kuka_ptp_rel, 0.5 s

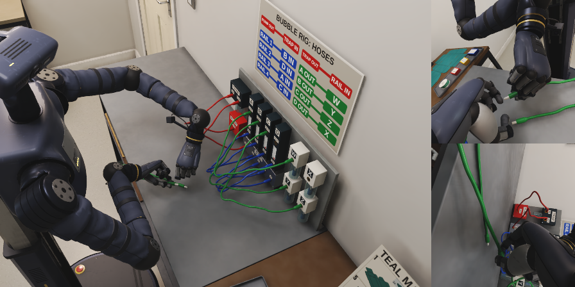R joints 33 9 -94 110 -28 -92 18, 388 59 65, 66 -43 -61, 55 84 0, 0, tips 15 38 124, 17 57 126, 7 45 63, -11 43 56, -22 42 51. L joints 66 30 -85 84 109 -77 -73, 440 70 88, -13 8 -99, 55 84 0, 11, tips 17 -28 107, 18 -66 108, 7 -43 74, -10 -40 66, -22 -39 60. Torso joints 792. Base. Camera 273 -830 1157, 22 67 -71, 95 -31 0

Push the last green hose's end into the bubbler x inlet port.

R: PTP_REL {A1 -3.00, A2 7.53, A3 0.81, A4 3.04, A5 -1.42, A6 0.86, A7 4.86}
L: PTP_REL {A1 -0.05, A2 0.50, A3 1.04, A4 -5.21, A5 0.86, A6 -2.83, A7 -5.17}
L: GRIP(11.5)
